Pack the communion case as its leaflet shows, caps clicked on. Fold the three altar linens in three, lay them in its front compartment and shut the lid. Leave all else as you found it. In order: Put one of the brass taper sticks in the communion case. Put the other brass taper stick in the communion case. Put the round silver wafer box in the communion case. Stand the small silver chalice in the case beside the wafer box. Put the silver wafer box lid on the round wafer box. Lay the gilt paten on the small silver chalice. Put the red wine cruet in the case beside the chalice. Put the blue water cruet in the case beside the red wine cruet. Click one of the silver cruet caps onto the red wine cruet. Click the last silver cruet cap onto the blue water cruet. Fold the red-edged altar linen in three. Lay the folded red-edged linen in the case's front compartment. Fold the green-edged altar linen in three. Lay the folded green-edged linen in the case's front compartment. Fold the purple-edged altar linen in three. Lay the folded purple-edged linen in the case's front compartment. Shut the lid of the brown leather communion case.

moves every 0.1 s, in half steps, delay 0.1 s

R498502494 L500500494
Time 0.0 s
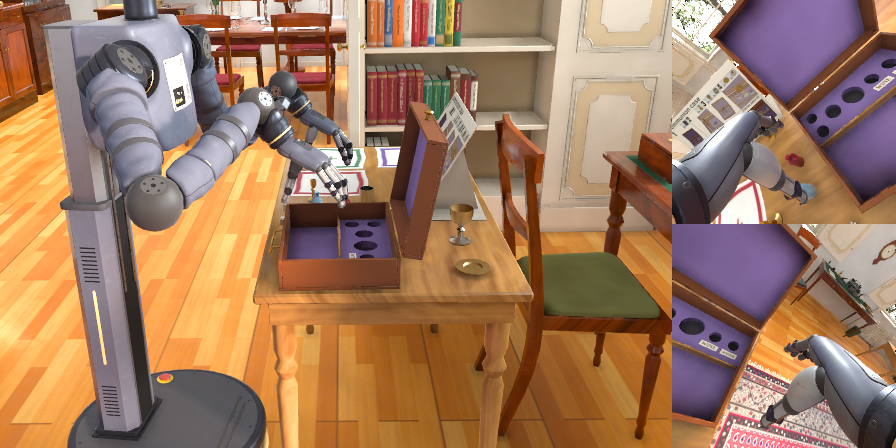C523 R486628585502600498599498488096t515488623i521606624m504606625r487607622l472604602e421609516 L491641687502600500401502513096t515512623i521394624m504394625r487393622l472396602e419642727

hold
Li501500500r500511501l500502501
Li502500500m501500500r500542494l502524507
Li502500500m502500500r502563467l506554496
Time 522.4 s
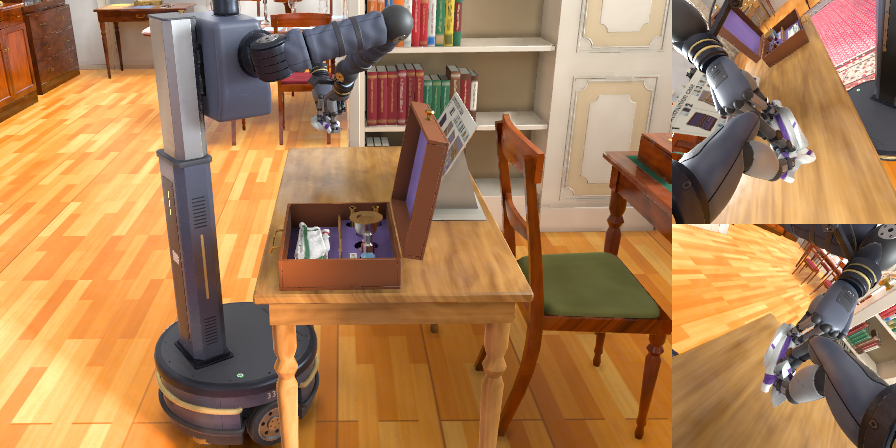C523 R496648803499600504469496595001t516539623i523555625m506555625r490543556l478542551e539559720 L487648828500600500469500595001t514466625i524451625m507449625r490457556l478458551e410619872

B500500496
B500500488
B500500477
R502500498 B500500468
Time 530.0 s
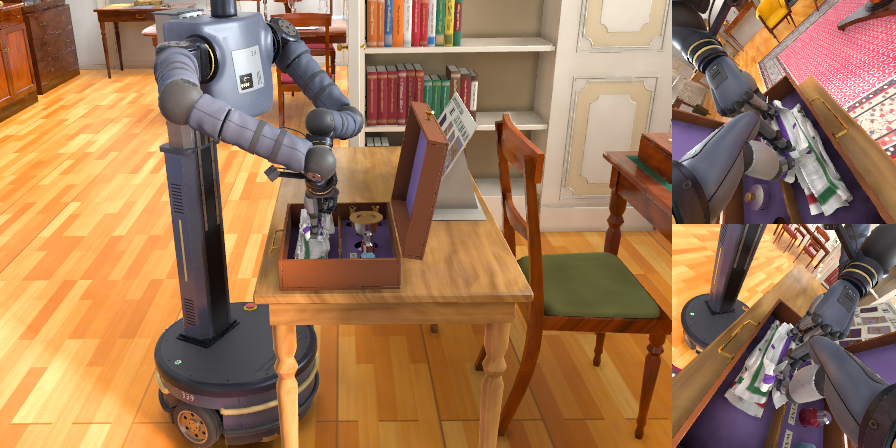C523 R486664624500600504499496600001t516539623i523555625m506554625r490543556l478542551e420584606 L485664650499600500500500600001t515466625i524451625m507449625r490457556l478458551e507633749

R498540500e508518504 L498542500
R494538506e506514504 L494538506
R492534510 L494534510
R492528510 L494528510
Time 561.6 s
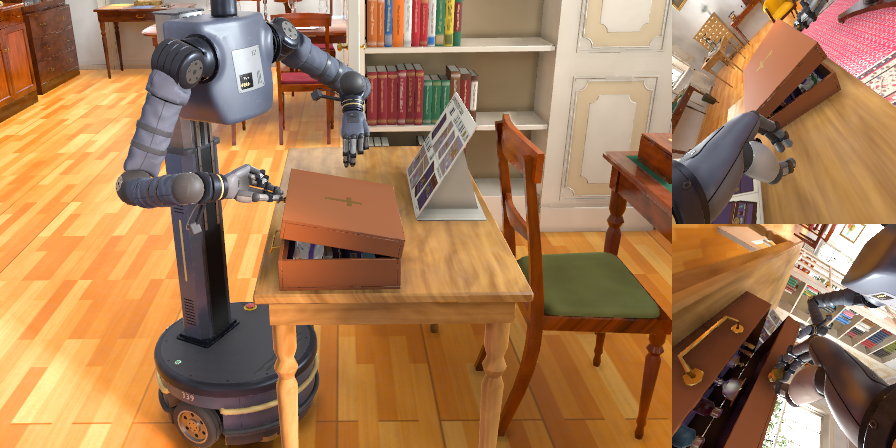C523 R463646637597522500500500600007t515535624i525564626m507551625r490543556l478542551e370652670 L508652719500600500496500600016t515468624i524438625m506438625r490460566l479461559e516622821

R496510500
R496512500500500498500
R496512500500500498500
R496510500500500498500
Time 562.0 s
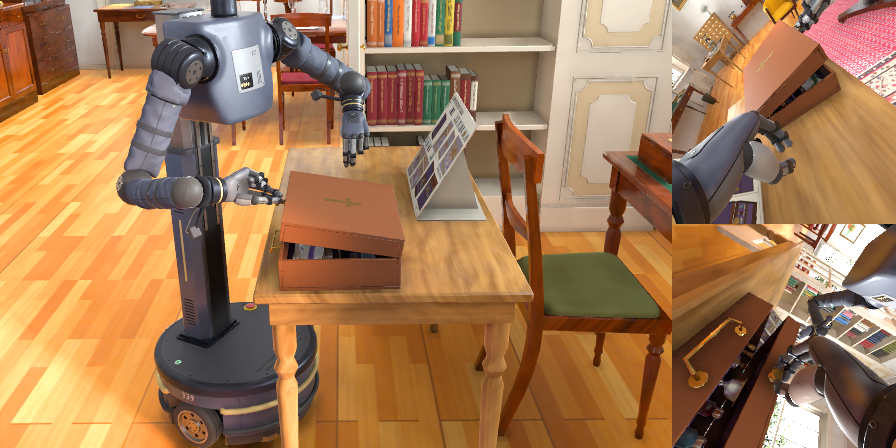C523 R462649637598521500500500600007t515535624i525564626m507551625r490543556l478542551e370652672 L508652719500600500496500600016t515468624i524438625m506438625r490460566l479461559e516622821

R496510500500500498500
R496510500500498496500
R498510500
R498510500500500498500
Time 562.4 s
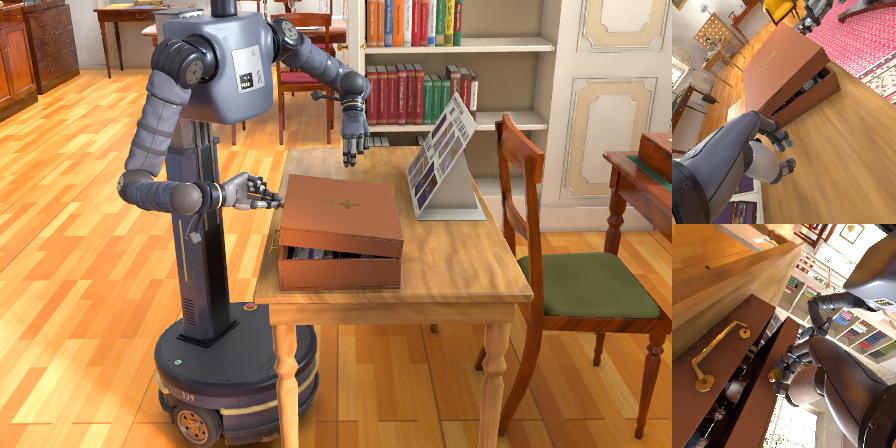C523 R462651637598518501499500600007t515535624i525563626m507551625r490543556l478542551e370652673 L508652719500600500496500600016t515468624i524438625m506438625r490460566l479461559e516622821

R496512500
R496512500498500498500
R498510500
R498510500500500498500
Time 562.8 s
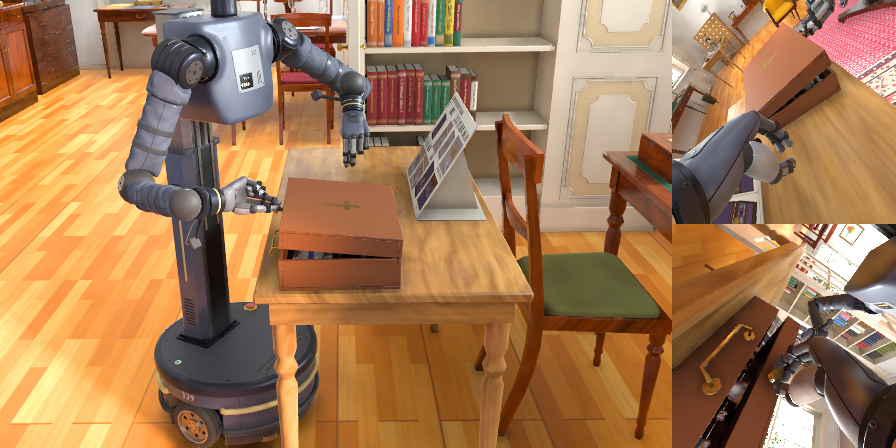C523 R461653637599516500499501600007t515535624i525563626m507551625r490543556l478542551e370653674 L508652719500600500496500600016t515468624i524438625m506438625r490460566l479461559e516622821

R498512500
R498512500500500498500t504513495m500501500
R498510500500500496500
R498510500
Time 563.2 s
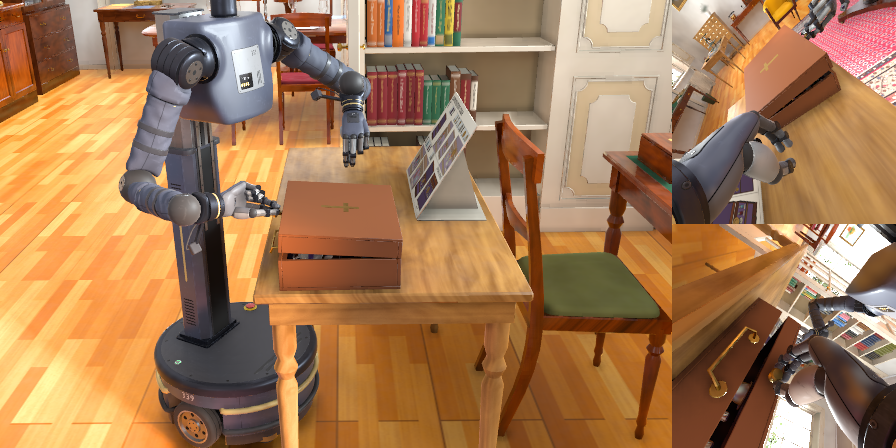C523 R461656637599514500500500600007t516534623i525563626m507551625r490543556l478542551e371653675 L508652719500600500496500600016t515468624i524438625m506438625r490460566l479461559e516622821

R498512500500500498500
R498512500t503513496m499495496
R498510500500500498500
R498510500
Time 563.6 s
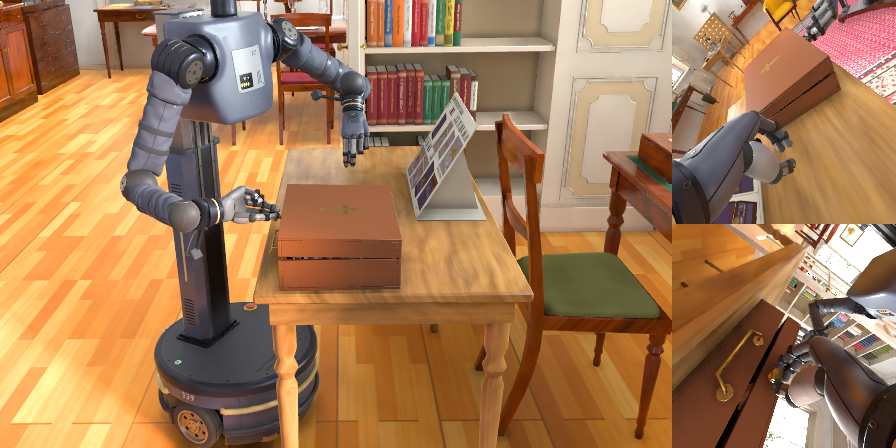C523 R461658637599513500500500600006t516534623i525563626m506548622r490543556l478542551e371653676 L508652719500600500496500600016t515468624i524438625m506438625r490460566l479461559e516622821

R498510498500500498500
R498508498
R498506500
R498506500500500498500
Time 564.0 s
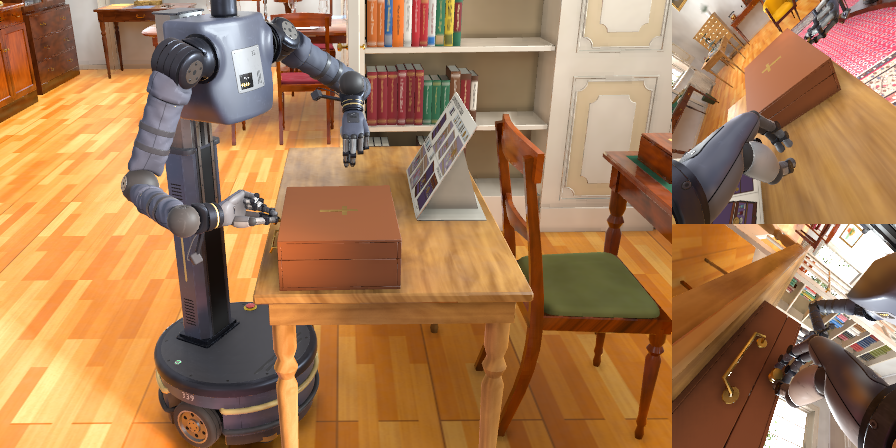C523 R460660637599511500500500600005t516534623i525563626m506546621r490543556l478542551e371653677 L508652719500600500496500600016t515468624i524438625m506438625r490460566l479461559e516622821

R498506500e510504504
R498506500e510506504
Re506502502
R500500500
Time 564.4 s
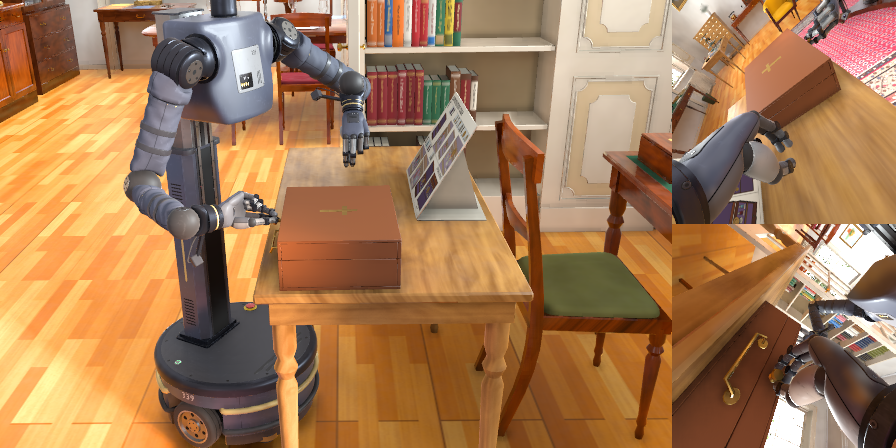C523 R460661637600509500500500600005t514534623i525563626m506546621r490543556l478542551e373654678 L508652719500600500496500600016t515468624i524438625m506438625r490460566l479461559e516622821

Rt506514496i497484494
R500500498
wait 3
R500500500
hold
hold
